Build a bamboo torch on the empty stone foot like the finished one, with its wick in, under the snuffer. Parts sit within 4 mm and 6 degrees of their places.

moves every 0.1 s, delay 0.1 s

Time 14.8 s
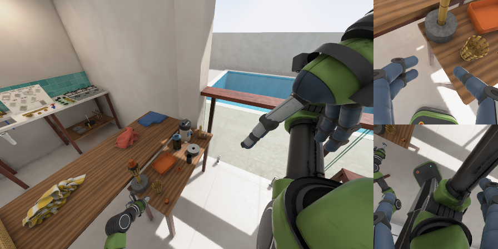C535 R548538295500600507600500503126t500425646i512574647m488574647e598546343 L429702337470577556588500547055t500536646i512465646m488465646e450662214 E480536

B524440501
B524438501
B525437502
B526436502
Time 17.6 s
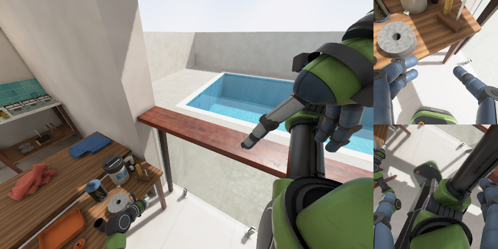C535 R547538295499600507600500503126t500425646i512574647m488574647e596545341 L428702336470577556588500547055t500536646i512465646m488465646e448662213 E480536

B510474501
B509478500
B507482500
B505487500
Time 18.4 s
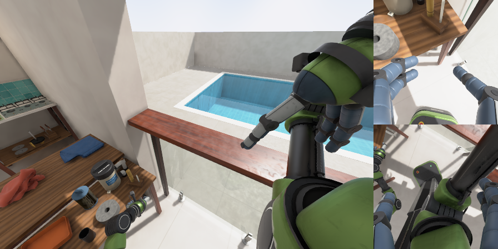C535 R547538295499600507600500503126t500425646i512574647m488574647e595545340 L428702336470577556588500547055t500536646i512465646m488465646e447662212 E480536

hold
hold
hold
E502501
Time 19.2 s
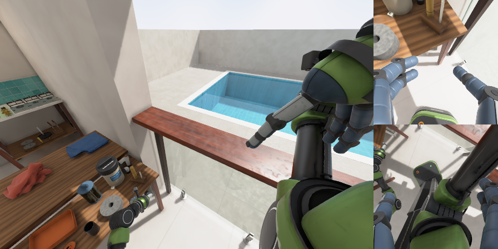C537 R553538291500600507600500494126t500425646i512574647m488574647e605545331 L439701343475577559592500538055t500536646i512465646m488465646e445661218 E485538

E632546
E642550
E638549
E622543
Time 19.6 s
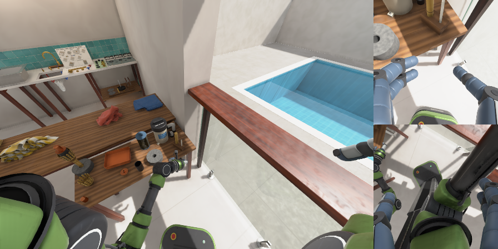C548 R576534257504600506582500442126t500425646i512574647m488574647e642542265 L506698362510577563599500484055t500536646i512465646m488465646e446658251 E516549

E593533
E557520
hold
hold
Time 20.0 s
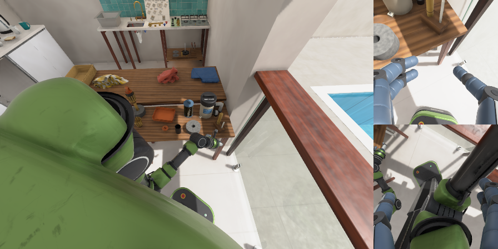C556 R579532229506600504554500416126t500425646i512574647m488574647e643540211 L554696352533577555586500448055t500536646i512465646m488465646e456656273 E538557

hold
hold
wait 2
L503497511t500496500i500504500m500504500
L509494523t500495500i500505500m500505500
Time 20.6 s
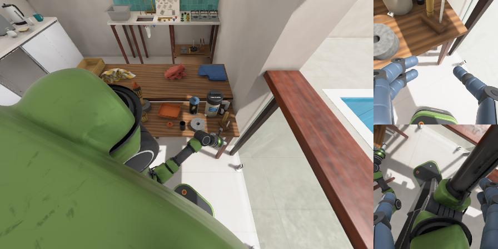C556 R579532227506600504552500415126t500425646i512574647m488574647e642540208 L556696351534577554585500447055t500536646i512465646m488465646e457656274 E540557

L517491541501500499500
L523489554t500493499i500505500m500505500
L527489564502500499500t500499500i500501500m500501500
L529489569502500499500
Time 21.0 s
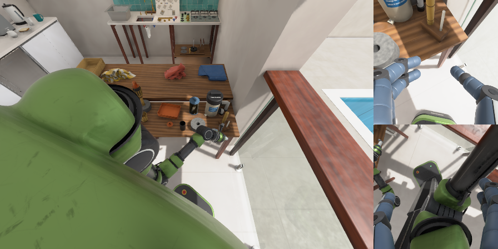C556 R579532227506600504552500415126t500425646i512574647m488574647e642540209 L562694364535576555584500446043t500530645i512470646m488470646e468657284 E540557

L529489571
L529490571502500498500
L528493571
L528497568502499498500
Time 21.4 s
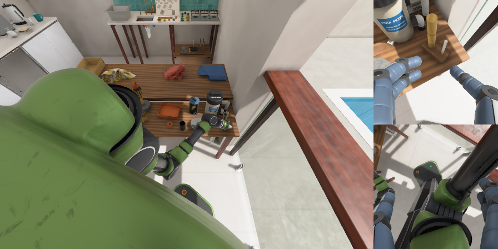C556 R579532227506600504552500415126t500425646i512574647m488574647e642540208 L571691385535575556584500446044t500531646i512470646m488470646e482653300 E540557

L524502559
L519506546
L511506528501500500500
hold
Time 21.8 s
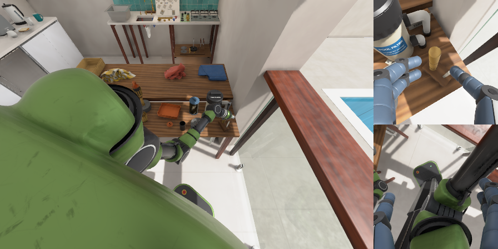C556 R579532227506600504552500415126t500425646i512574647m488574647e642540207 L579692403536574557585500447044t500531646i512470646m488470646e491647313 E540557

hold
L499499501
hold
hold
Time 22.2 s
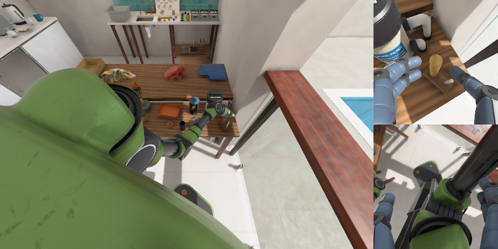C556 R579532227506600504552500415126t500425646i512574647m488574647e642540207 L580693405536573558585500447044t500531646i512470646m488470646e492647315 E540557

L501509503
L503519505
L505528508
L506531510
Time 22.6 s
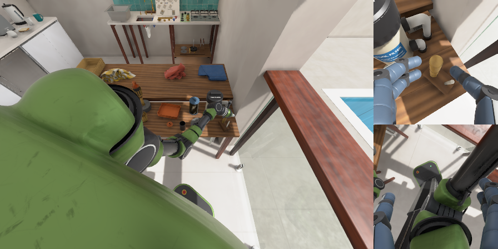C556 R579532227506600504552500415126t500425646i512574647m488574647e642540207 L581696406536573558585500447044t500531646i512470646m488470646e493646316 E540557

L506530510
L505527510
L504522508
L502517506
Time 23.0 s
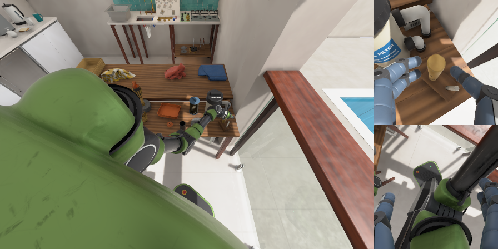C556 R579532227506600504552500415126t500425646i512574647m488574647e642540207 L583705410536573558585500447044t500531646i512470646m488470646e497642321 E540557

hold
L499505501
hold
L499500500
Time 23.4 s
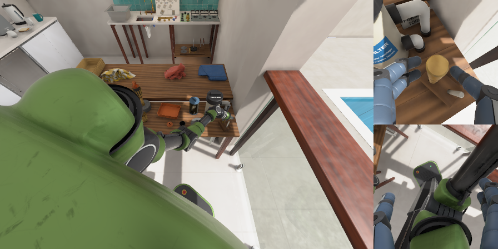C556 R578532227506600504552500415126t500425646i512574647m488574647e642540207 L584709411536573558585500447044t500531646i512470646m488470646e498640323 E540557

hold
hold
Lt500496500i500504500m500504500
Lt500495500
Lt500495500i500505500m500505500
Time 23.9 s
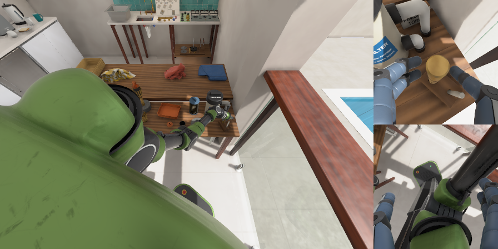C556 R579532227506600504552500415126t500425646i512574647m488574647e642540207 L584709411536573558585500447040t500528646i512472646m488472646e498640323 E540557

Lt500495500i500504500m500504500
Lt500495500i500504500m500504500
Lt500495500i500504500m500504500
Lt500495500i500504500m500504500
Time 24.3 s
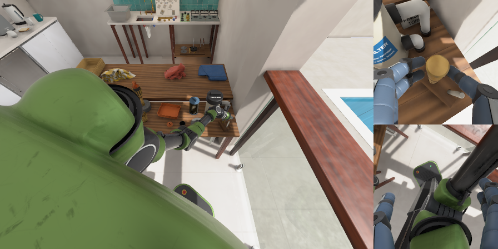C556 R579532227506600504552500415126t500425646i512574647m488574647e642540207 L584709411536573558585500447029t500523646i512477646m488477646e499640323 E540557

Lt500495500i500504500m500504500
Lt500495500i500504500m500504500
Lt500500499i500504500m500499500
Lt500499499i500499500m500501500
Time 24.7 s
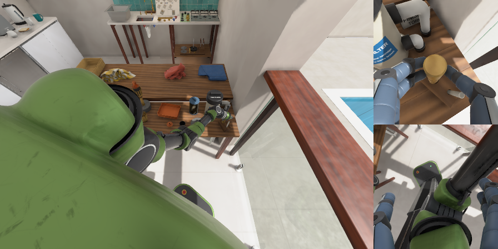C556 R579532227506600504552500415126t500425646i512574647m488574647e642540207 L584709411536573558585500447024t500520646i512480647m488478647e499640323 E540557

Lt500494498i500503499m500504499
Lt500488497i500506498m500508498
Lt500486495i500510497m500511497
L499498499
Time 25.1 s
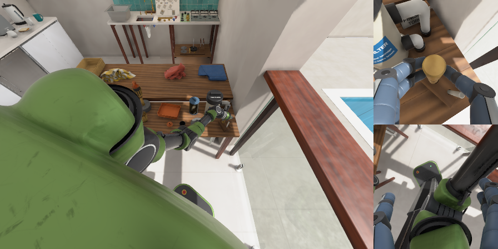C556 R579532227506600504552500415126t500425646i512574647m488574647e642540207 L584709411536573558585500447021t500517645i512480646m488478647e498640323 E540557

L499492499m500512497
L499485499t500489496i500510497m500512496
L499476500
L497468500
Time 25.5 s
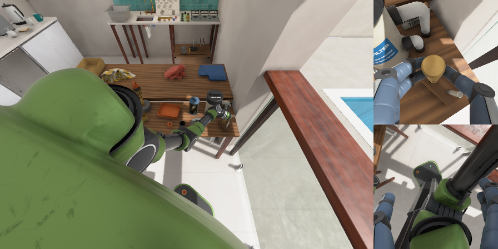C556 R579532227506600504552500415126t500425646i512574647m488574647e642540207 L584706411536574558585500447021t500517645i512480646m488479647e498641322 E540557

L491459499
L480453498
L464452497
L449455496
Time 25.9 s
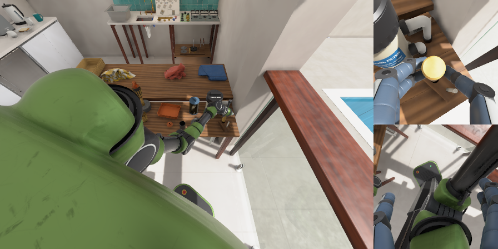C556 R578532227506600504552500415126t500425646i512574647m488574647e642540207 L580693410536573557585500447020t500517645i512481646m488479646e493645318 E540557

L436463495
L429471493
L425480492
L423488491500499500500
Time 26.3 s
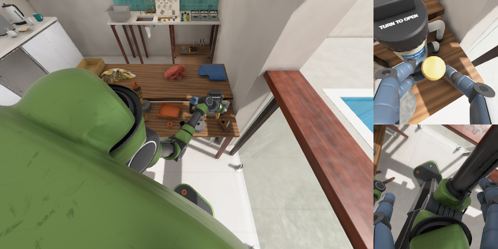C556 R579532227506600504552500415126t500425646i512574647m488574647e642540207 L560682409536573558585500447020t500517645i512481646m488479646e482650311 E540557

L423498490500497500500
L424506490500496500500
L430516490500495500500
L439523491500494500500
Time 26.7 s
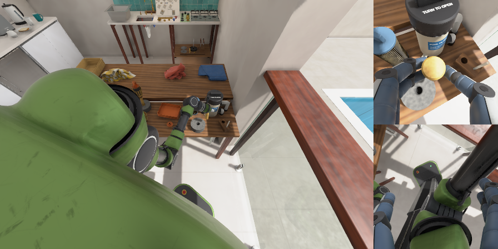C556 R579532227506600504552500415126t500425646i512574647m488574647e642540208 L536683406534573559586500450020t500517645i512481646m488479646e473654302 E540557

L457527493
L475526496
L489519498
hold
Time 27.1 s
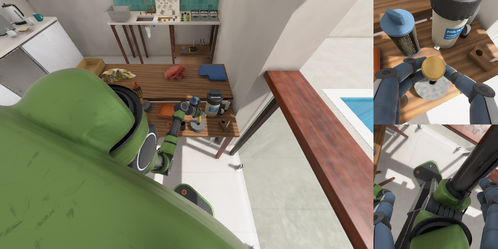C556 R579532227506600504552500415126t500425646i512574647m488574647e642540208 L526691405532573560588500453020t500517645i512481646m488479646e470655297 E540557

L498505499500499500500
hold
hold
hold
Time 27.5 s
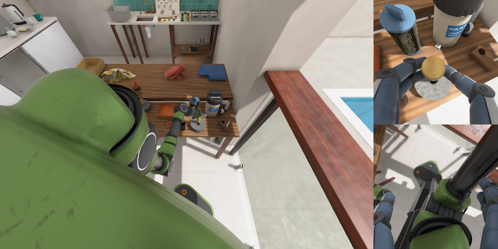C556 R579532227506600504552500415126t500425646i512574647m488574647e642540208 L525693405532573560589500454020t500517645i512481646m488479646e470656296 E540557

L501502500499500502500
L503506501498500504500
L504509501497500505500
L503511501497500505500
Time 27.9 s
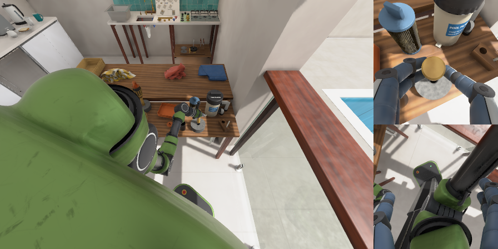C556 R579532227506600504552500415126t500425646i512574647m488574647e642540208 L526694405529575559589502454020t500517645i512481646m488479646e471655297 E540557

L502511500
L501511500
L499513499499500501500
L499515499
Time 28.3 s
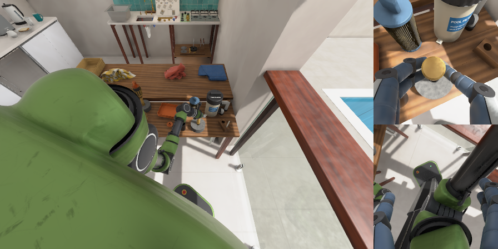C556 R579532227506600504552500415126t500425646i512574647m488574647e642540208 L527698405527577558588504454020t500517645i512481646m488479646e471655298 E540557

L499520499
L499524499
L499523500
L499518500
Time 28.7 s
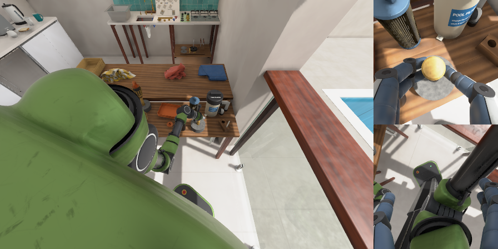C556 R579532227506600504552500415126t500425646i512574647m488574647e642540208 L527705405527578557589504454020t500517645i512481646m488479646e471655299 E540557

L499511500
hold
L499502499
hold
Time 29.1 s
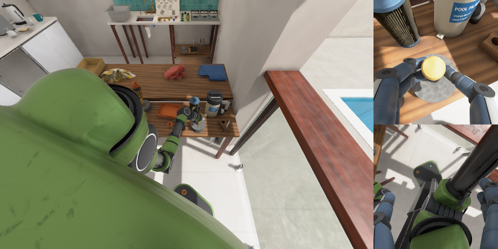C556 R579532227506600504552500415126t500425646i512574647m488574647e642540208 L527707405527577557589504454020t500517645i512481646m488479646e471655299 E540557

hold
Lt500490497m500512496
Lt500492497i500507497m500509497
L499500499t500497499i500503499m500503499
L499499499t500501500i500499500m500499500
L498497499t500502500i500498500m500498500
L498494498t500503500i500496500m500497500
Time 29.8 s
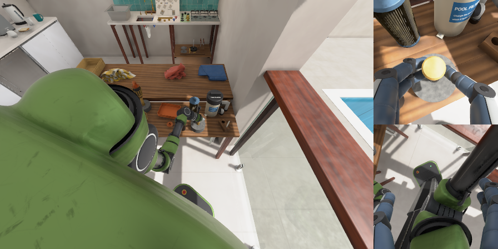C556 R579532227506600504552500415126t500425646i512574647m488574647e642540208 L527707405527578557589504454023t500519645i512480646m488478646e471655299 E540557

L496485495t500504500i500496500m500496500
L494476491t500514500i500488500m500488500
L492469487t500521500i500481500m500481500
L488465486t500527500i500475500m500475500
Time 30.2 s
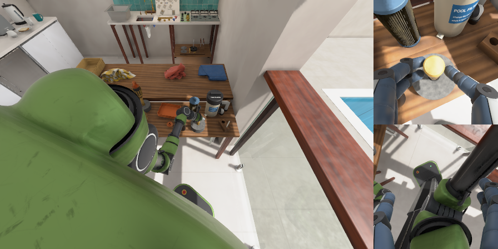C556 R579532227506600504552500415126t500425646i512574647m488574647e642540208 L526703403527578557588504454039t500527645i512473646m488470647e470655296 E540557

L476469487500498500500t500523500i500478500m500479500
L462475491500496500500m500488500
L445483495500493500500
L433489499500490500500t500502500
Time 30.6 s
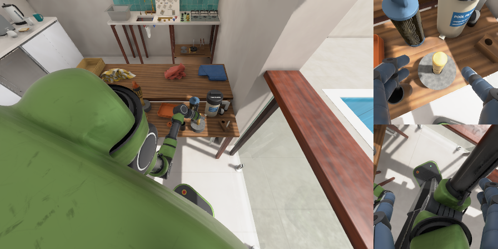C556 R579532227506600504552500415126t500425646i512574647m488574647e642540208 L518694400525578558590504456087t500552645i512449647m488448647e468656291 E540557

L426494501500487499500
L423498502501485500500
L423501503501482500500
L423503504501479500500
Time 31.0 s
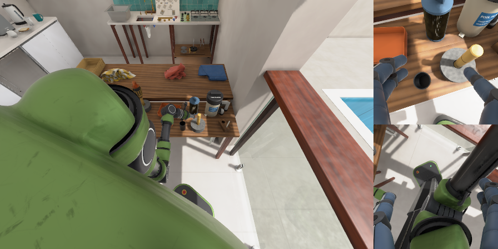C556 R579532227506600504552500415126t500425646i512574647m488574647e642540208 L496692400518577561595503468089t500554645i512448647m488448647e466657286 E540557

L423504506500477500500
L423506506500475500500
L423508507500475500500
L424510508501474500500
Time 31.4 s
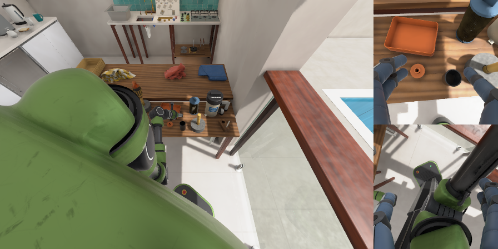C556 R579532227506600504552500415126t500425646i512574647m488574647e642540208 L472693403503577564600503491089t500554645i512448647m488448647e466657284 E540557

L424512509501474500500
L424513510501475499500
L425515511500477499500
L425517512500478499500
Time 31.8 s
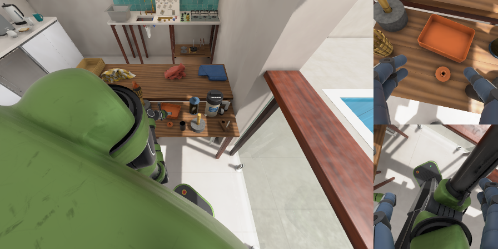C556 R579532227506600504552500415126t500425646i512574647m488574647e642540208 L448697406487577563598502518089t500554645i512448647m488448647e464657286 E540557

L426519513500481500500
L427522513501483500500
L428524515501485500500
L432527515501486500500
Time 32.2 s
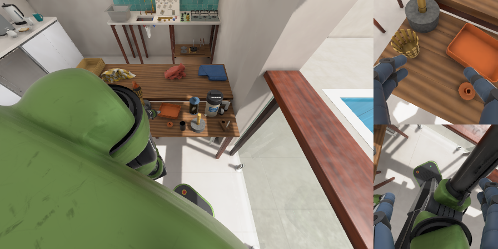C556 R579532227506600504552500415126t500425646i512574647m488574647e642540208 L425703410475577559593501538089t500554645i512448647m488448647e460656294 E540557

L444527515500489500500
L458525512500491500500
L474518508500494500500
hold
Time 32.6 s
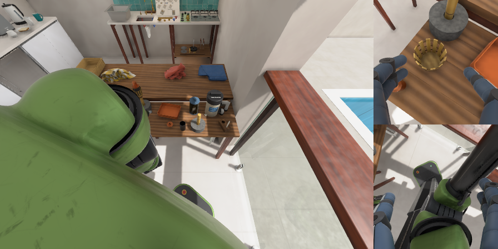C556 R579532227506600504552500415126t500425646i512574647m488574647e643540208 L408711415469577556587500549089t500554645i512448647m488448647e453654302 E540557

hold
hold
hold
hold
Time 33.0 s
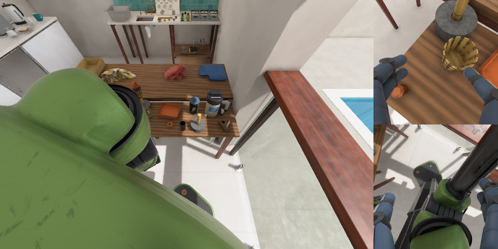C556 R579532227506600504552500415126t500425646i512574647m488574647e642540208 L406713415468577556586500550089t500554645i512448647m488448647e453653303 E540557

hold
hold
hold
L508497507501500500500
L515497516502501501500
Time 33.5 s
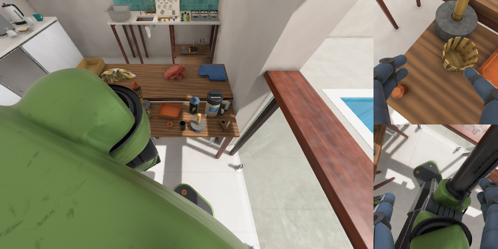C556 R579532227506600504552500415126t500425646i512574647m488574647e642540208 L406713415467577556586500550089t500554645i512448647m488448647e453653303 E540557

L522502527504501502500
L523511533505500503500
L516520530505500503500
L506525523
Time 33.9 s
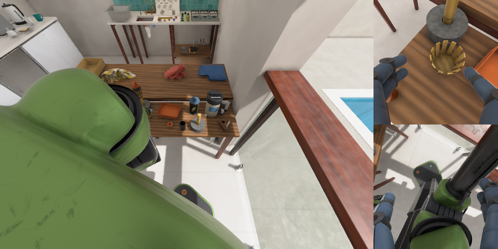C556 R579532227506600504552500415126t500425646i512574647m488574647e642540208 L412714424466574559587500550089t500554645i512448647m488448647e453652308 E540557

L498526516
L495525511
L495522509
L495520507
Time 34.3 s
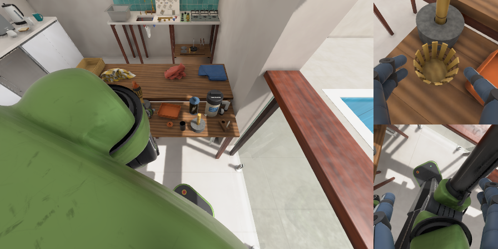C556 R579532227506600504552500415126t500425646i512574647m488574647e642540208 L413723429465572560587500550089t500554645i512448647m488448647e450649315 E540557

L496516506
L496514505
hold
hold
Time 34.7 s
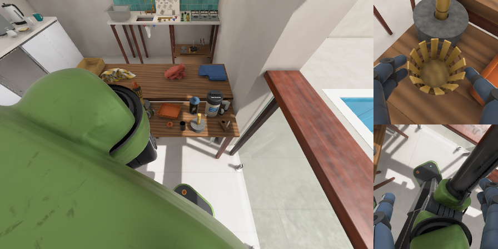C556 R579532227506600504552500415126t500425646i512574647m488574647e642540208 L412728431465572560587500550089t500554645i512448647m488448647e447646321 E540557

hold
hold
hold
hold
hold
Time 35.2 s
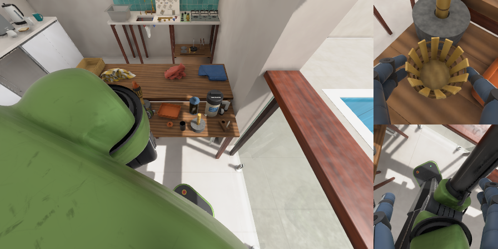C556 R579532227506600504552500415126t500425646i512574647m488574647e642540208 L411729432465572560587500550089t500554645i512448647m488448647e447645321 E540557

hold
hold
L500499499
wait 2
Lt500495500i500505500m500504500
hold
Lt500495500i500505500m500504500
Lt500495500i500505500m500504500
Lt500495500i500505500m500504500
